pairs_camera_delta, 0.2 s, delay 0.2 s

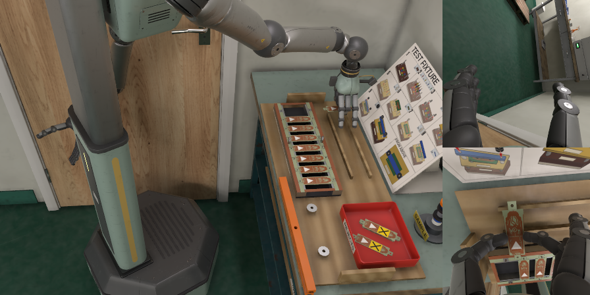R 409 -132 1547, -3 74 67, 9 67 -74, 22, tips 0 -22 129, 23 91 138, 0 18 130, -23 90 139. L -598 0 1644, -66 75 -10, -61 -60 -52, 126, tips 0 76 145, 23 -74 147, 0 -74 147, -23 -74 147. Base. Camera 1845, 3 -70 -71

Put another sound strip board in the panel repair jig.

R: position x=-87 y=-29 z=-12 rotation rx=-0.5 ry=+0.1 rz=+0.1 grip=-15 thumb thumb_x=+0 thumb_y=+3 thumb_z=-1 index index_x=+0 index_y=-5 index_z=+3 middle middle_x=+0 middle_y=-4 middle_z=-2 ring ring_x=+0 ring_y=-3 ring_z=+2 | L: position x=+0 y=+0 z=+0 | base forward=+0 left=+0 turn_left=+0.0
